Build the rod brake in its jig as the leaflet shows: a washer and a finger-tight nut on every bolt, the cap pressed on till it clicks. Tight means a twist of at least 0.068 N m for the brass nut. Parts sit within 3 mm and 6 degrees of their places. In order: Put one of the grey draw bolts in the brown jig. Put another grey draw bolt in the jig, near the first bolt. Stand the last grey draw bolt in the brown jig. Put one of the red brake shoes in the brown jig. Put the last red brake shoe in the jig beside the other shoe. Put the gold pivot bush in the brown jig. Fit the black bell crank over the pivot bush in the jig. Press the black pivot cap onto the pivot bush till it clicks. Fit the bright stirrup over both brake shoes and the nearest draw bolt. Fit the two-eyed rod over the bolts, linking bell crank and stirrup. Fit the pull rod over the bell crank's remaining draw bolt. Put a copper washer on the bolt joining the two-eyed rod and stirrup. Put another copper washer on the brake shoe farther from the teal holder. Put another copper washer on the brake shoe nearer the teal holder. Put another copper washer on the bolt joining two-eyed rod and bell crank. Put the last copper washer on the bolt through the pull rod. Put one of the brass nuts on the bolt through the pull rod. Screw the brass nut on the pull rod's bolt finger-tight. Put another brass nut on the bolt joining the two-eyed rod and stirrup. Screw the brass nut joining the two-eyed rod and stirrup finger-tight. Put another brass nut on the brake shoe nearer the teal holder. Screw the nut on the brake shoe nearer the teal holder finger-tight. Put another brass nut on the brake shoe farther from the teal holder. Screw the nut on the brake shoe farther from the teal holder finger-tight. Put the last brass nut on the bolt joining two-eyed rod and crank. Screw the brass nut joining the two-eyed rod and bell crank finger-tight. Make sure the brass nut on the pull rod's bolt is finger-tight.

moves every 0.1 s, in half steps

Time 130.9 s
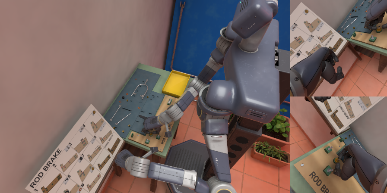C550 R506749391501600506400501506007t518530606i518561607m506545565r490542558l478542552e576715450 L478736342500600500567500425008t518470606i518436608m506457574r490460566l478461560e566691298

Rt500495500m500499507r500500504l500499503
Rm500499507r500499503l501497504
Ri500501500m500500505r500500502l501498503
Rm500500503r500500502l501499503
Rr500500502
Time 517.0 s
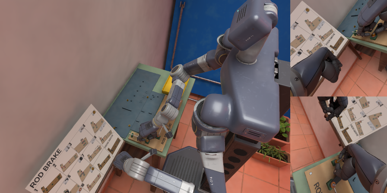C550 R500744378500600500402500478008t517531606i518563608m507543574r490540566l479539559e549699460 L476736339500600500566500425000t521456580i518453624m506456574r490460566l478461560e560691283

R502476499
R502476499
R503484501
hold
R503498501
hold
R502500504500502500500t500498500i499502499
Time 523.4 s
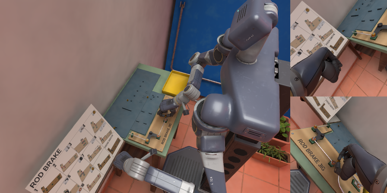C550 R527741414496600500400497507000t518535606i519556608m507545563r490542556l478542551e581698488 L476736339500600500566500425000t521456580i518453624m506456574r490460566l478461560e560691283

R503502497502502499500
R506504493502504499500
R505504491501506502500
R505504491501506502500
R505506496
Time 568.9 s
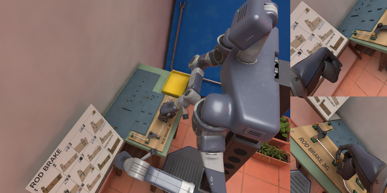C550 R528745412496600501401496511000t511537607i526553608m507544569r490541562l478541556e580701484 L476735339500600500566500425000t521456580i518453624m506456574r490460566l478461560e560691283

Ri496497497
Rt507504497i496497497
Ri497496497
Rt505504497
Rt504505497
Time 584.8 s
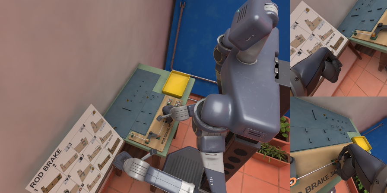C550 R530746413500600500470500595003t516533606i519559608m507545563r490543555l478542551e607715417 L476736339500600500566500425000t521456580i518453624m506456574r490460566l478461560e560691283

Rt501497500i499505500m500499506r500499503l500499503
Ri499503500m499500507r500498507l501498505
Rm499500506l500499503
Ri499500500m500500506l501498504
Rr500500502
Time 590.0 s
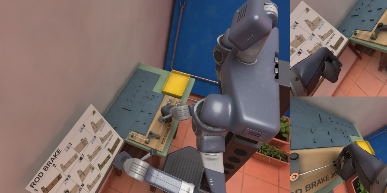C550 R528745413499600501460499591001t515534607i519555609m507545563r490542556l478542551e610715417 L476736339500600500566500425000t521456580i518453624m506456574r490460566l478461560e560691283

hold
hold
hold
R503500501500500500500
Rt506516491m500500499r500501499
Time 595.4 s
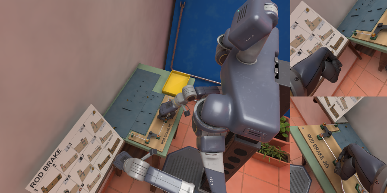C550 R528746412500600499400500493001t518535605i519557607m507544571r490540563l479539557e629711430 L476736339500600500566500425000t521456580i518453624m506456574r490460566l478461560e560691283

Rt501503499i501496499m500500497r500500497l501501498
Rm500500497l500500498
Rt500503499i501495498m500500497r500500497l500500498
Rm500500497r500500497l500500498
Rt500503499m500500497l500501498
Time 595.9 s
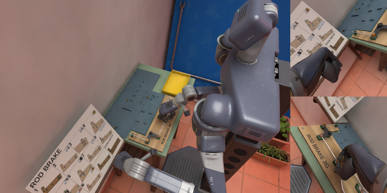C550 R528746413500600499400500493000t518535605i519557607m507544567r490540559l479539554e629711430 L476736339500600500566500425000t521456580i518453624m506456574r490460566l478461560e560691283

Rm500500497r500501497l500501498
R503500501500510500500t501507497i502492496m500501498r499501499l500501499
R504500500500526500500t501508496i502491495m500501500r499502499
R504500500500538500500t501509496i501490495r499501500
R504500500500540500500t501509496m500500501l500500501
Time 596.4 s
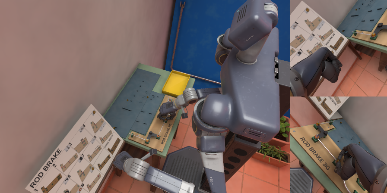C550 R528746412500600499400500510000t517536605i519557608m507545565r490542558l479541552e629711429 L476736339500600500566500425000t521456580i518453624m506456574r490460566l478461560e560691283

R505500502500540500500i502489494
R506502504500540500500t503510495i503488493
R505502502500540500500t503511495i502487492
R504500500500540500500t502512494i496488492l501500500
R503502503501540497500
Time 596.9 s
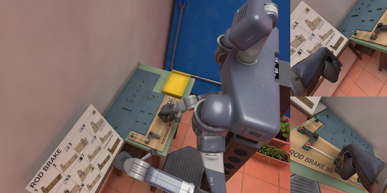C550 R528746411499600498411500545000t517537605i520557609m507545565r490542558l478541553e625712427 L476736339500600500566500425000t521456580i518453624m506456574r490460566l478461560e560691283

R507502510501542497500i502485490m500500499r500501499l500501499
R509500511502542499500t501511494i503485490e469510494
R511500511502540499500t501512493i503485490e465510495
R514500512501530497500t501513492m500500499
R514500512499516498500r500500499l500500499
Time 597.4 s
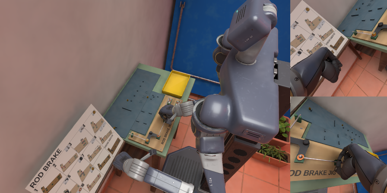C550 R528746411500600499431500572000t518538605i519556608m507545564r490543557l478542552e615716427 L476736339500600500566500425000t521456580i518453624m506456574r490460566l478461560e560691283

hold
hold
hold
R506500504500500500500
hold
Rt499509496i503485491m500501499r500501499
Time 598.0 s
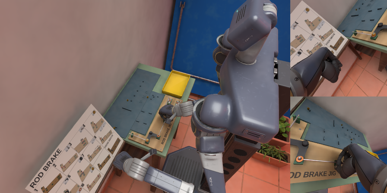C550 R527746411499600499432500574000t520543602i519553607m507545564r490542556l478542551e614716427 L476736339500600500566500425000t521456580i518453624m506456574r490460566l478461560e560691283

R510500502t500509495
Ri503486491
Rt499505497i502491493m500499502r500499502l501500501
Rt498496501i500501498m499499506r500498506l502497503
Rt498489503i499509500m499498510r500498505l501498507
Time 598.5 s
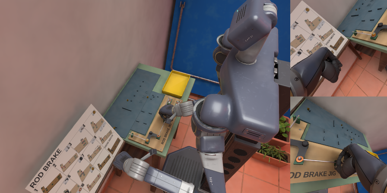C550 R527746411499600499433500574000t520543603i519554607m507544565r490542558l478541552e614716427 L476736339500600500566500425000t521456580i518453624m506456574r490460566l478461560e560691283

Rt497487504i498511501r500498507l500499504
Rt497486505i498510501m500500505r500499505l500500503
Rt498493502m500500502r500500504l500500502
Rt500499500i500501500r500500502
Ri500499500m500500501l500500502
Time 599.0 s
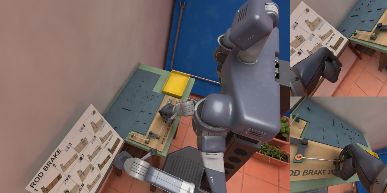C550 R528746412500600499433501574011t517528607i517565608m506543574r490540566l478539558e614716427 L477735339500600500566500425000t521456580i518453624m506456574r490460566l478461560e560691283

Ri500498500
hold
Rt500501500
hold
hold
R504490505
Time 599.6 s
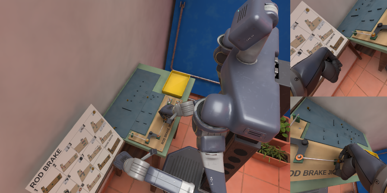C550 R528746412500600499432501574008t517530607i518564608m506543574r490540566l478539559e614716427 L476736339500600500566500425000t521456580i518453624m506456574r490460566l478461560e560691283

R508480508499502498500
R507476506
R504476505
hold
R503496501
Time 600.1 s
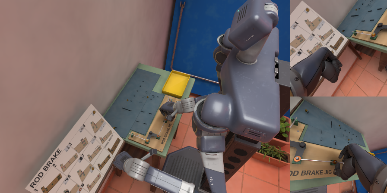C550 R529741412500600499433501574008t517530607i518564608m506543574r490540566l478539559e613717427 L476736339500600500566500425000t521456580i518453624m506456574r490460566l478461560e560691283

hold
hold
Re492504512
Re477508532
Re468510542
Re469508539
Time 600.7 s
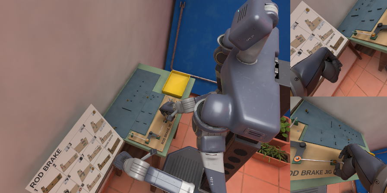C550 R529741412500600499433501574008t517530607i518564608m506543574r490540566l478539559e609718433 L476736339500600500566500425000t521456580i518453624m506456574r490460566l478461560e560691283

Re474506531
Re478504525
hold
Re488500514
R500498504t500498500i500501500
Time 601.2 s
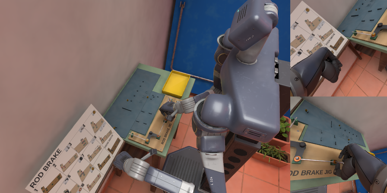C550 R529741413500600499433501574008t517530607i518564608m506543574r490540566l478539559e604719439 L476735339500600500566500425000t521456580i518453624m506456574r490460566l478461560e560691283

R486498513
R466500528503500501500
R438500544
R415498560
R400498571501498502500e436498523
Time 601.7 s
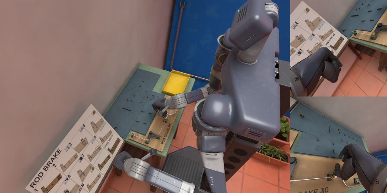C550 R516740421500600500433500574010t517529607i518565608m506543574r490540566l478539559e594719443 L476736339500600500566500425000t521456580i518453624m506456574r490460566l478461560e560691283

R397498575
R396498573501498502500
R395496575503498503500
R397496575
R398498572502498504500
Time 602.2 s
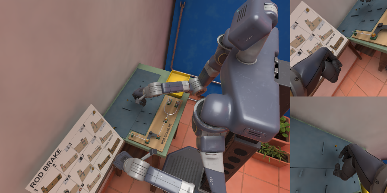C550 R486740442500600502432499573010t517529607i518565608m506543574r490540566l478539559e574715451 L476736339500600500566500425000t521456580i518453624m506456574r490460566l478461560e560691283

R412502564502498504500
R431508551
R455514532
R478518516
R494514507
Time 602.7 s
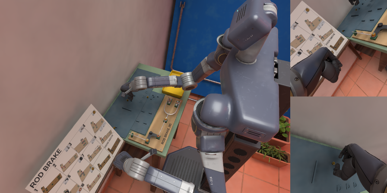C550 R469743454499600502431498572011t517529607i518565608m506543574r490540566l478539559e562709455 L476736339500600500566500425000t521456580i518453624m506456574r490460566l478461560e560691283

hold
hold
hold
hold
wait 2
R503514501
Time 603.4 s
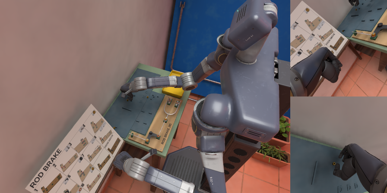C550 R469744454498600502431497572011t517529607i518565608m506543574r490540566l478539559e563710455 L476736339500600500566500425000t521456580i518453624m506456574r490460566l478461560e560691283

R505528502501502502500e505502502
R505536502501504502500
R505536502500504500500
R504528500
R503518501
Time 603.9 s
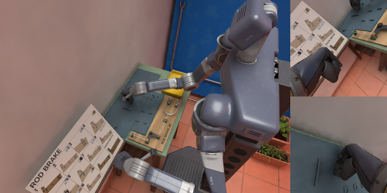C550 R469753454498600503433497574011t517529607i518565608m506543574r490540566l478539559e564710455 L476736339500600500566500425000t521456580i518453624m506456574r490460566l478461560e560691283

R503508501
hold
hold
Rt500504500i500496500
Rt500505500i500495500
hold
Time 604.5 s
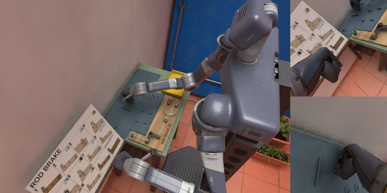C550 R469753454498600503433496574005t517532606i518561607m506543574r490540566l478539559e564710455 L476736339500600500566500425000t521456580i518453624m506456574r490460566l478461560e560691283

Ri500495500
Ri500495501
Rt500501501
R504504500t500502501i500495501
Rt500499500i500499500
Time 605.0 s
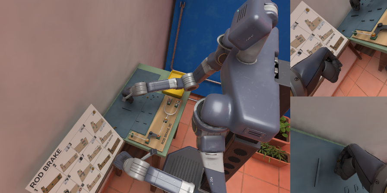C550 R469753454498600503433496574001t517534606i518557608m506543574r490540566l478539559e564710455 L476736339500600500566500425000t521456580i518453624m506456574r490460566l478461560e560691283

R504506500t501501498i501498498m500500499r500500499l501500499
R504504500t501503497i501497497m500500497r500500497l501500497
R504496500
R504482500t500503499i500496499m500500497r500500497
R507462501m500500497r500500497l501501498
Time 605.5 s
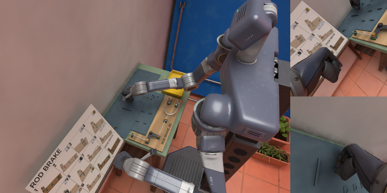C550 R469751454498600503433497574000t518535605i519556607m506543571r490540563l479539556e564711455 L476736339500600500566500425000t521456580i518453624m506456574r490460566l478461560e560691283

R515446500t500503499m500500497l501501498
R545444498498492501500t500504499m500500497r500500497l500500498
R580454498500480500500m500500497r500500497l500500498
R612476498500472500500
R631494496500466500500m500500497r500501497l500501498
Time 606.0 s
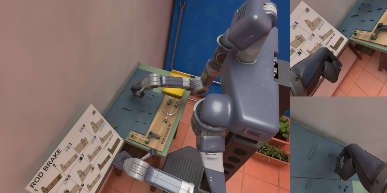C550 R485740454497600502424496565000t517535606i519556608m506544566r490540559l479540553e580716452 L476736339500600500566500425000t521456580i518453624m506456574r490460566l478461560e560691283

R635500495500464500500
R629500492499464498500
R628500493499466498500m500501498r500501499l500501499
R629500497500466500500
R619502499502468499500
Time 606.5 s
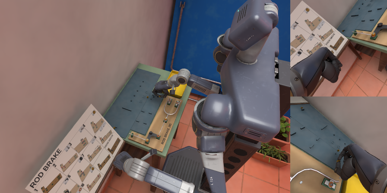C550 R521740452497600500407497536000t517535606i519556608m506544563r490541557l478542551e616713418 L476736339500600500566500425000t521456580i518453624m506456574r490460566l478461560e560691283

R600504499502474499500r499502499
R569510499502484499500
R541514500500492500500
R518510501
R505504502
